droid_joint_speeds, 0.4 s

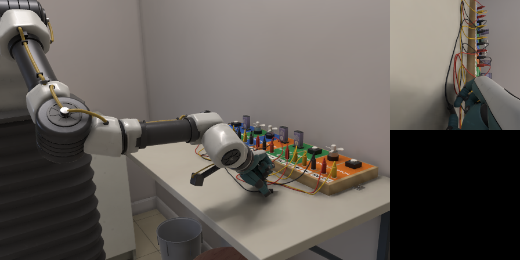R joints -2 52 87 79 -37 -87, 480 -507 867, 54 -33 -77, 55 84 3, 6, tips 17 31 106, 18 60 108, 7 45 63, -10 43 56, -22 41 51. Torso joints 412. Base. Camera -61 -1108 1261, 47 84 -28, 86 -50 -5

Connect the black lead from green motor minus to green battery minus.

[-0.21, -0.11, 0.22, -1.09, 0.46, 1.85, 0.89, 0.000, -0.002, 0.000, 0.000, 0.010, 0.000, 0.000, -0.003, 0.025, 0.001, -0.004, 0.019, 0.001, -0.005, 0.016, 0.000, 0.000, 0.000, 0.000]
